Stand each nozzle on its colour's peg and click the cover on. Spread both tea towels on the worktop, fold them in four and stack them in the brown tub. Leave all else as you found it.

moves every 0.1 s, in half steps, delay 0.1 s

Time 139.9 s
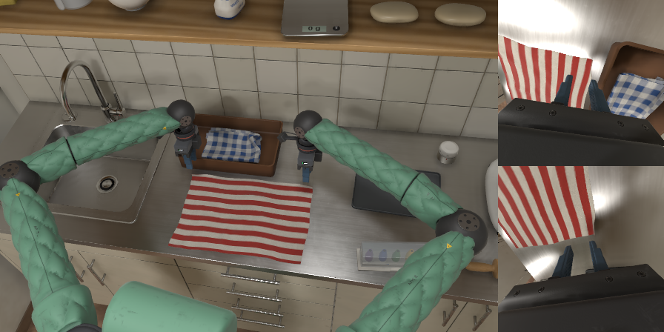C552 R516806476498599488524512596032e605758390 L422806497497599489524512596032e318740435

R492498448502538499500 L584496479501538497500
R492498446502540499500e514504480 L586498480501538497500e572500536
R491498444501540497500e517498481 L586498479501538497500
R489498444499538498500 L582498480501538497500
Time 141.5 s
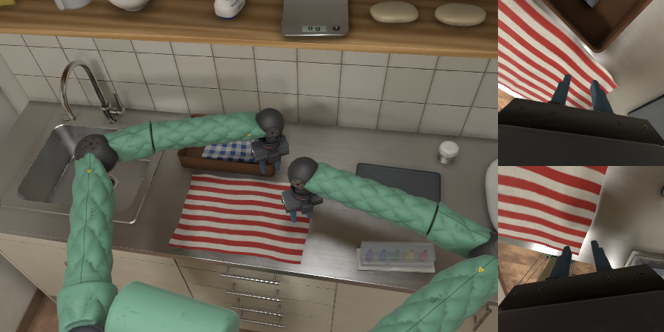C552 R508807433496600498598504519041e619757372 L493807483495600498598505519041e373741454

R488498447501540497500 L584500479503538497500
R488498447499538498500e504498492 L582498480502536495500
R487498451499534498500 L574498483501536496500
R490498459501528497500 L561498487501530497500
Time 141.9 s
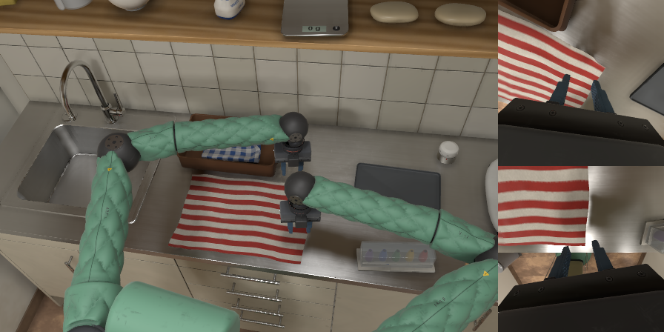C552 R507807424497600500600503495041e621756369 L508807480497600499600503495041e387743455

R492498471502520499500 L540498488502520499500
R494498483500512500500 L523496492502510499500
L505496496501504497500
hold
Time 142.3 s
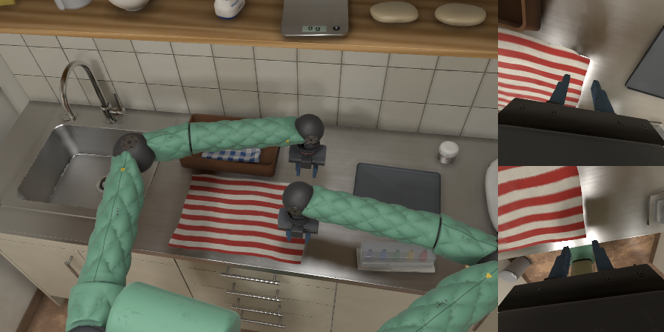C552 R506807419498600501598502483041e621757368 L516807478497600501598503483041e393743454

L496498499
L499498498500500500500
hold
hold
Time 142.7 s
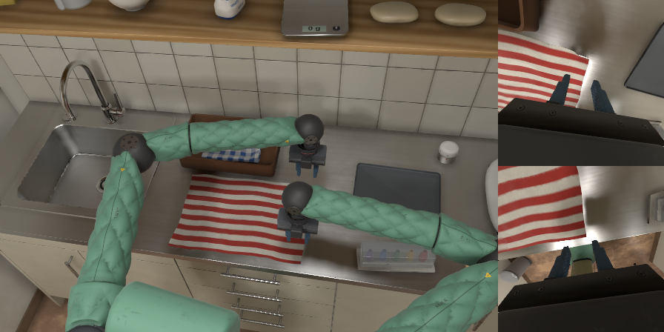C552 R506807419498600500598502483041e621757368 L516807478498600501598502482041e393743455

R495496498 L495496498
hold
hold
hold
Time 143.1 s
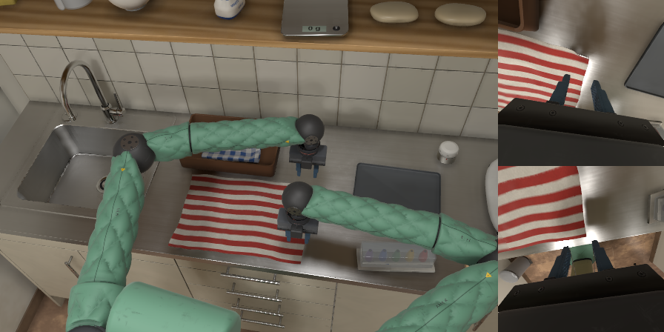C552 R505807419498600500598502483041e621757369 L516807478498600501598502482041e393743455

hold
R497524497500502500500 L497524499
R494550496500504500500 L497550499
R494566494500506500500 L498568501e518540502
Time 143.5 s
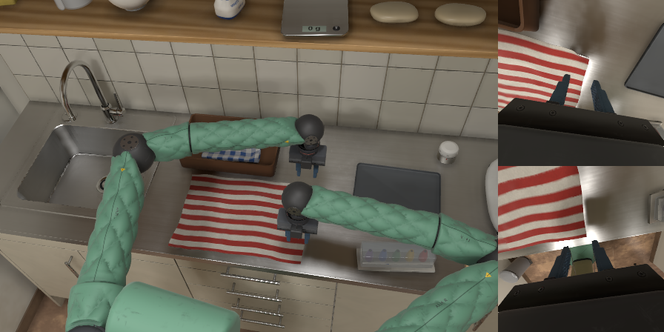C552 R505812419498600500598502481041e621759369 L516813478498600500598502482041e393746455

R494564496500506500500 L501564502
R494562494502506499500 L500560500
R494564494502506499500e496534501 L497562497
R494564494500504500500e496532501 L497562499
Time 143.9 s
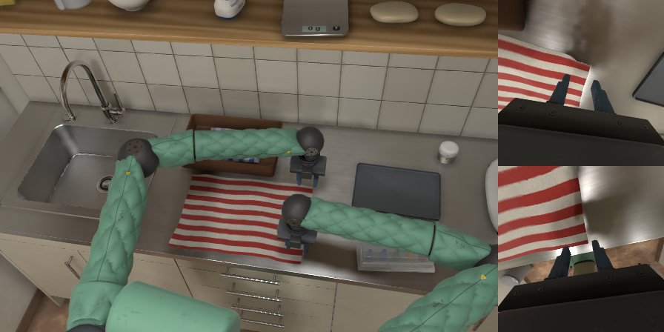C552 R504826418498600501597502477041e621766369 L516826479498600500598503482041e394752455

R494560496500504500500 L499560498
R495540498 L498540501
R497524497500502500491 L497522499500500500491
R497506497 L499506498
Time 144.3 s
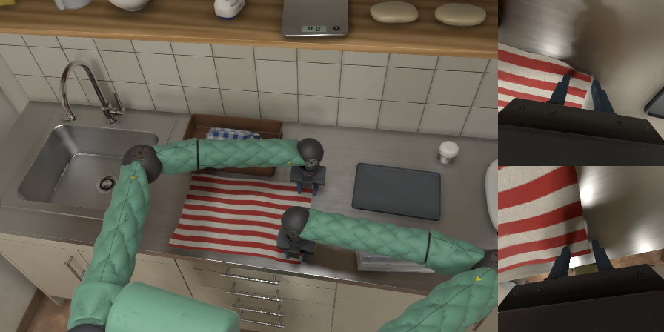C552 R504835418498600501597503475041e620771369 L516835479498600501598503483037e395757455

R499506496501500502480 L499506496501500502484
hold
R502506499500500500490 L499506498499502503490
R500506500501500502490 L499506498499500503490
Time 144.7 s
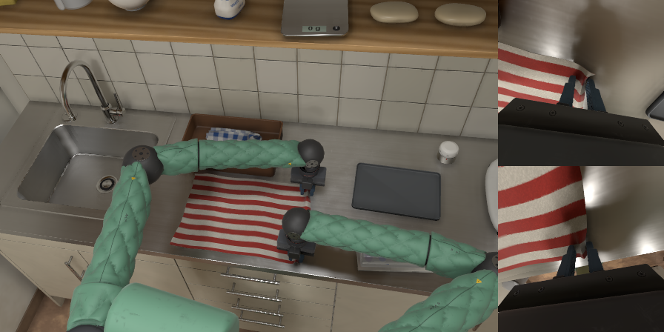C552 R504835417496600501597504475012e621771368 L516835479496600501598504483012e396757455

R499506498501500504494 L499506498499500504494
R499506498501500502494 L499506498501500502494
R499506498500500500494
L495506498500500500500
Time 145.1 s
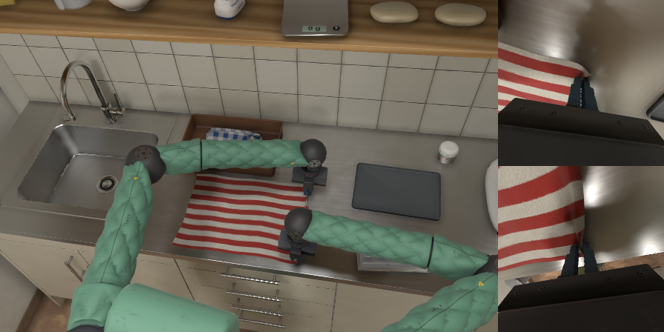C552 R504835418494600502597506475004e621771366 L517835479494600501598506482004e397756455

hold
hold
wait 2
R484480501501498496500 L482480502499502496500
R468452505499496492500 L466452506498502494500
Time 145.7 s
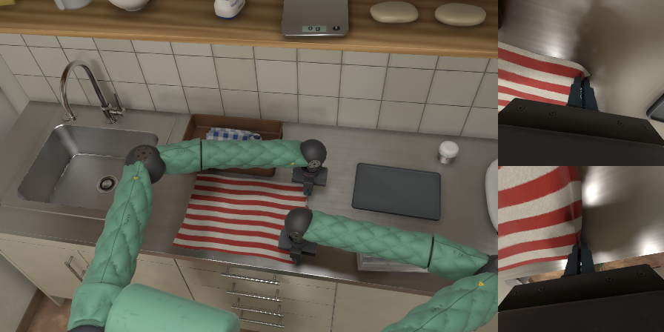C552 R503834418494600502597506476003e621771368 L516834479494600501598506482003e396756455

R448422508499494490500e459462569 L448420510497502492500
R437408507497492491500e450454577 L439406508499502490500
R427412509498494494500e444458577 L427412509
R417422512e437466579 L418422514
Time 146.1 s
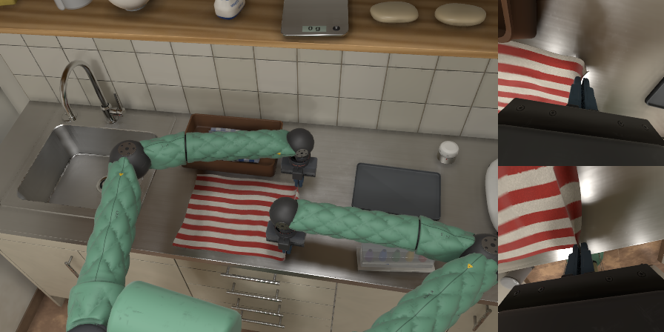C552 R491818420500600500598500480003e610762383 L504818481500600501598500481003e380748455

R412430516e430468579 L413430518e430478493
R411434518499500498500 L409434519497500499500e426476490
R407434520 L409430519e426472488
R408448515 L406448516e430488486
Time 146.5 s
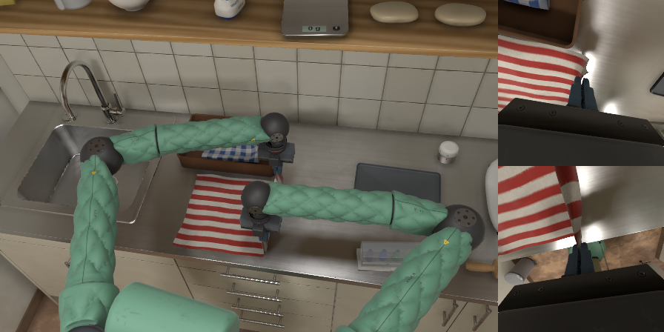C552 R476805423501600500598499480003e595754399 L488806485501600500598499480003e363741452

R408462515499498498500 L409462517
R410480515 L409480517499500498500
R410506516501500496500 L411504518499500496500
R413524518501500496500 L411522518498498494500
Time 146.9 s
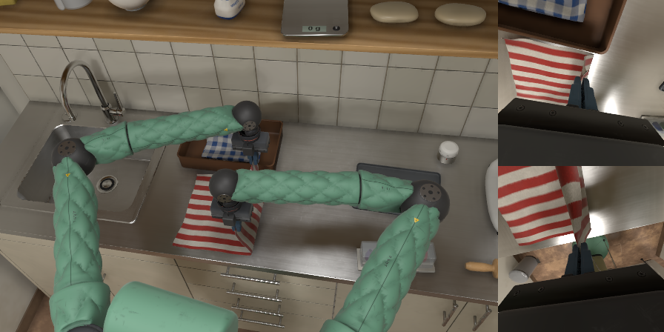C552 R457800427502600499598498481003e577751412 L469800489502600500598498480003e346741448

R410542516500500494500 L411542518498498494500
R412556516498500494500 L409554517500500494500e430536476
R412562516498500494500e407532543 L412560516501500496500
R416560514501500496500 L416560514501500496500
